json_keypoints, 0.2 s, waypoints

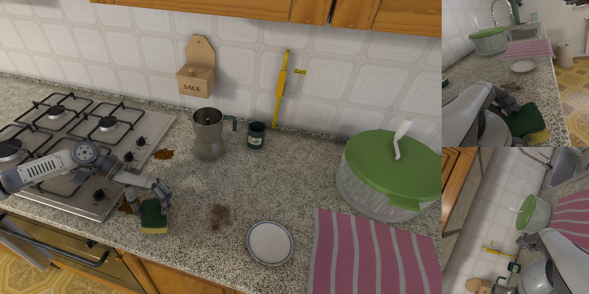R 515 -83 264, 12 98 17, 97 -8 -22, 96, tips 15 -12 123, 21 106 124, 4 106 125, -13 107 122, -28 104 102. L 370 314 61, 2 -50 -87, -93 30 -20, 43, tips 17 -17 125, 21 -74 126, 4 -76 126, -13 -73 122, -27 -73 109. Camera 373 -79 649, 32 63 -71, 89 -46 -1
{"right": {"points": [501.2, -200.6, 243.5, 459.0, -78.8, 277.3, 571.7, -87.8, 251.4], "thumb": [14.9, -12.0, 123.1], "index": [21.1, 105.6, 124.2], "middle": [3.9, 106.3, 125.3], "ring": [-12.6, 106.7, 121.6], "little": [-28.2, 104.3, 102.2]}, "left": {"points": [367.2, 373.9, 165.3, 340.6, 324.0, 54.8, 399.7, 304.7, 67.5], "thumb": [17.0, -16.8, 125.1], "index": [20.8, -73.9, 125.5], "middle": [3.6, -76.5, 125.6], "ring": [-13.3, -73.2, 122.1], "little": [-27.4, -72.7, 109.3]}}

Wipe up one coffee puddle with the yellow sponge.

{"right": {"points": [501.1, -200.7, 243.4, 459.0, -78.8, 277.2, 571.7, -87.9, 251.3]}, "left": {"points": [356.9, 385.5, 164.3, 345.7, 331.0, 55.3, 392.5, 323.5, 65.0], "thumb": [15.1, -21.7, 124.9], "index": [20.9, -74.2, 125.5], "middle": [3.8, -75.9, 124.8], "ring": [-12.6, -69.7, 121.9], "little": [-27.0, -71.8, 109.3]}}
